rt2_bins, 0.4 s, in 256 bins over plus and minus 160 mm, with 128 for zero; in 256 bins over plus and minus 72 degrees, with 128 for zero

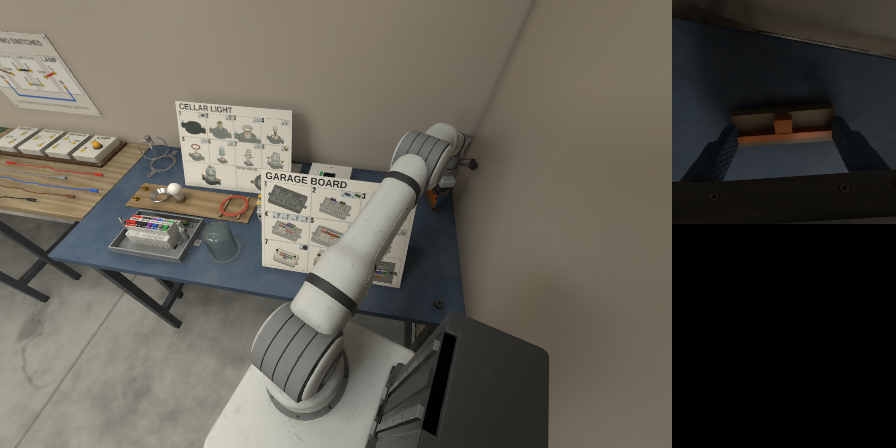R -51 -717 29, 1 0 -100, -51 86 -1, 86. Base. Head -64 51. Camera -44 82 760, 27 -56 -78, -90 -44 0

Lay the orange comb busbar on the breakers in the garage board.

0 128 128 133 128 128 128 84 128 128 128 128 128
